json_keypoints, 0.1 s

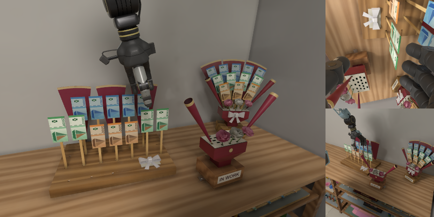R 732 -3 341, 9 -28 -96, 95 -26 16, 85, tips 0 -61 176, 30 49 178, 0 47 178, -30 48 178. Base. Camera 188 232 490, 82 -47 -33, -49 -87 3
{"arm": {"points": [721.6, 30.7, 455.8, 682.0, 10.6, 332.5, 782.0, -16.9, 349.7], "thumb": [0.0, -61.2, 176.2], "index": [30.3, 49.0, 178.2], "middle": [0.0, 47.2, 177.9], "ring": [-30.3, 47.6, 177.8]}, "base": [0.0, 0.0, 0.000]}

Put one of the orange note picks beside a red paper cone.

{"arm": {"points": [749.4, 31.4, 446.1, 719.7, 19.8, 322.6, 802.2, -1.5, 334.8], "thumb": [0.0, -51.2, 176.2], "index": [30.3, 37.0, 178.2], "middle": [0.0, 36.3, 177.9], "ring": [-30.3, 36.1, 177.8]}}
